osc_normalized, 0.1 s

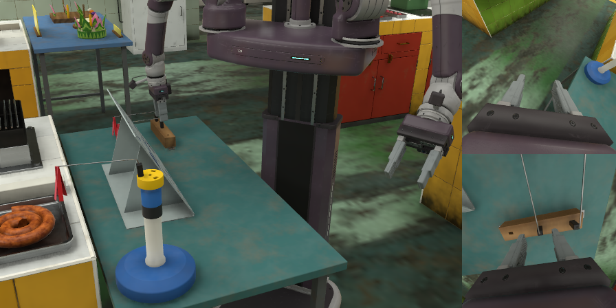R -155 -539 92, -5 7 -100, -68 -73 -2, 52. L 419 380 309, 74 -20 -64, -26 -97 1, 56. Base. Camera 1381 435 766, -83 -37 -42, -41 91 1

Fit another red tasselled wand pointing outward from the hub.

[0.001, -0.001, -0.062, 0.000, 0.000, 0.000, -0.10, 0.000, 0.000, 0.000, 0.000, 0.000, 0.000, -0.18, 0.000, 0.000, 0.000]
